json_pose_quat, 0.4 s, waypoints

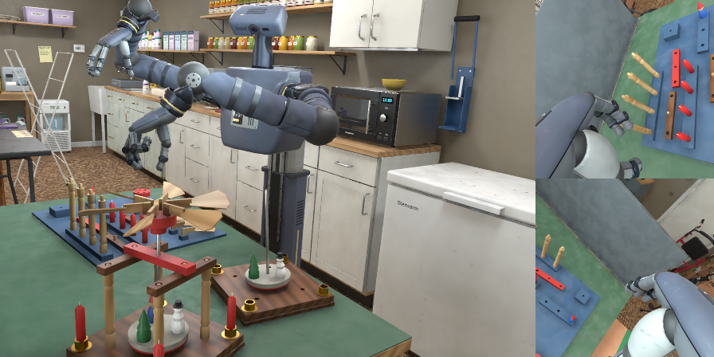R 461 -228 411, 0 0 -100, 100 0 0, 96, tips 15 -12 123, 21 106 124, 4 106 125, -13 107 122, -28 104 102. L 625 181 225, 10 9 -99, -56 83 2, 35, tips 15 -22 124, 24 -72 126, 7 -72 125, -10 -41 66, -21 -39 59. Base. Camera 1237 1057 466, -74 -63 -24, -66 75 5
{"right": {"position": [0.461, -0.228, 0.411], "rotation": [0.001, -0.707, -0.707, 0.001], "gripper": 0.096, "thumb": [0.015, -0.012, 0.123], "index": [0.021, 0.106, 0.124], "middle": [0.004, 0.106, 0.125], "ring": [-0.013, 0.107, 0.122], "little": [-0.028, 0.104, 0.102]}, "left": {"position": [0.625, 0.181, 0.225], "rotation": [0.061, -0.293, 0.954, 0.031], "gripper": 0.035, "thumb": [0.015, -0.022, 0.124], "index": [0.024, -0.072, 0.126], "middle": [0.007, -0.072, 0.125], "ring": [-0.010, -0.041, 0.066], "little": [-0.021, -0.039, 0.059]}, "base": [0.000, 0.000, 0.000]}

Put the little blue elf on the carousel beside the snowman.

{"right": {"position": [0.461, -0.228, 0.412]}, "left": {"position": [0.596, 0.035, 0.210], "rotation": [0.111, -0.217, 0.969, 0.031], "gripper": 0.036}}
